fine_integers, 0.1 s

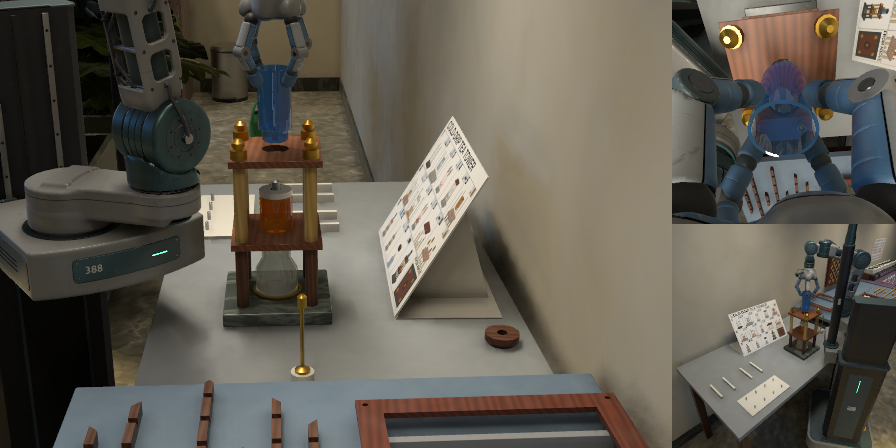R 144 338 1145, 0 0 -100, 99 11 0, 51, tips 0 -35 157, 35 0 157, 0 35 157, -36 0 157. Base. Camera 1445 -501 1459, -75 56 -35, 60 80 0
14437,33843,114505,-20972,-23387,20,5138,0,-3532,15675,3476,0,15684,0,3506,15693,-3562,0,15675,0,0,0

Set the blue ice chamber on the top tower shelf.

14437,33862,114093,-20970,-23390,20,3641,0,-2355,15300,1599,0,15000,0,1622,15008,-1677,0,14995,24,2,3
